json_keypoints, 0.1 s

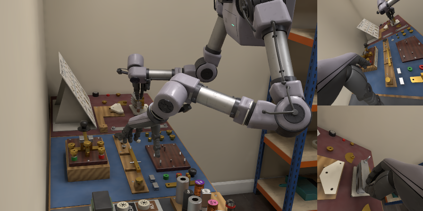R 397 -449 96, -1 -1 -100, -27 -96 1, 6, tips 15 37 123, 21 58 125, 5 58 124, -12 43 56, -28 40 51. L 368 289 188, 3 -4 -100, -64 77 -5, 96, tips 15 12 123, 26 -105 124, 5 -106 125, -16 -106 122, -40 -102 103. Base. Camera 390 1381 721, -5 -94 -34, -100 3 5
{"right": {"points": [398.3, -447.6, 216.2, 400.1, -436.4, 96.1, 393.2, -461.3, 96.4], "thumb": [15.2, 37.0, 123.2], "index": [21.4, 57.8, 124.6], "middle": [5.0, 57.7, 124.3], "ring": [-11.8, 42.6, 55.9], "little": [-27.8, 40.2, 50.8]}, "left": {"points": [364.5, 293.7, 308.3, 331.4, 333.3, 185.4, 405.6, 244.3, 191.5], "thumb": [15.0, 12.0, 123.1], "index": [25.9, -105.4, 124.4], "middle": [5.0, -106.2, 125.3], "ring": [-16.1, -106.3, 121.7], "little": [-39.7, -102.0, 103.2]}, "base": [0.0, 0.0, 0.000]}

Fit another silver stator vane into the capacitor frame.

{"right": {"points": [397.3, -444.2, 206.8, 399.4, -439.7, 86.5, 394.1, -459.0, 87.3], "thumb": [18.1, 59.2, 113.5], "index": [20.5, 46.5, 120.2], "middle": [5.0, 46.4, 118.3], "ring": [-11.6, 42.7, 55.8], "little": [-27.3, 39.5, 51.3]}, "left": {"points": [364.5, 293.6, 308.6, 331.4, 333.3, 185.7, 405.6, 244.3, 191.8]}, "base": [0.0, 0.1, 0.000]}
